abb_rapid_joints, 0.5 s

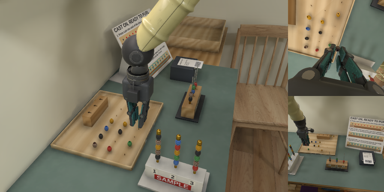R joints 140 -7 14 103 -6 -36 -76, 733 -44 928, 1 1 -100, -100 -10 -1, 15. Torso joints 602. Base. Camera 454 513 1443, 35 -75 -57, -91 -42 0
MoveAbsJ [139.7,-6.8,14.0,102.5,-6.4,-36.4,-75.5], vmax, fine, tool0;
g_MoveTo 14.7;
Set_torso [602.3];
Set_base [0.0,0.0,0.0];

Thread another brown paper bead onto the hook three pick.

MoveAbsJ [149.5,3.1,8.3,110.2,-10.9,-40.2,-81.2], vmax, fine, tool0;
g_MoveTo 9.4;
